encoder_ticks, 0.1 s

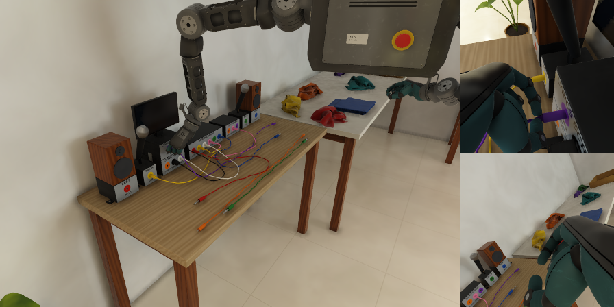R joints -33 46 -12 134 67 -15 27, 343 -103 369, 8 89 -45, 99 -2 15, 9, tips 18 30 106, 18 64 108, 7 43 75, -10 40 66. L joints -31 89 -49 88 52 -41 -142, 51 708 112, 25 40 -88, 97 -14 21, 0, tips 16 -36 107, 22 -53 107, 6 -45 63, -10 -43 56. Torso joints 611. Base. Camera -986 45 726, 83 32 -46, 36 -93 -1
1675,2573,1910,3575,2809,1881,2352,9,18,30,106,18,64,108,7,43,75,-10,40,66,1701,3056,1491,3052,2639,1577,427,0,16,-36,107,22,-53,107,6,-45,63,-10,-43,56,611,0,0,2048

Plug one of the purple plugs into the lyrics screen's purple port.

1678,2570,1909,3574,2806,1879,2352,9,18,30,106,17,64,108,7,43,75,-10,40,66,1703,3049,1493,3054,2617,1566,440,0,19,-45,102,21,-45,103,6,-45,64,-10,-43,55,611,0,0,2048
